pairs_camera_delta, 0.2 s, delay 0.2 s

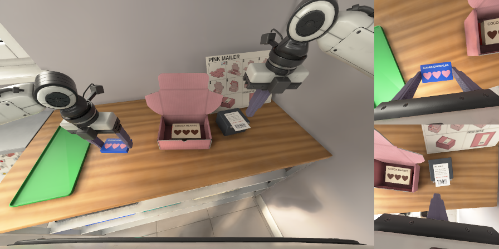R 220 -44 435, 0 56 83, 100 0 0, 0. L -272 77 474, 0 57 82, 100 -1 1, 98. Base. Head 0 48. Camera 1356, 0 -67 -74

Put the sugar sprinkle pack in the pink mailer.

R: position x=+0 y=+0 z=+0 rotation rx=+0.0 ry=+0.0 rz=+0.0 | L: position x=+106 y=-47 z=+13 rotation rx=+0.2 ry=+3.1 rz=+0.9 grip=-10 | base forward=+0 left=+0 turn_left=+0.0 | head pan=+0.0 tilt=-0.1
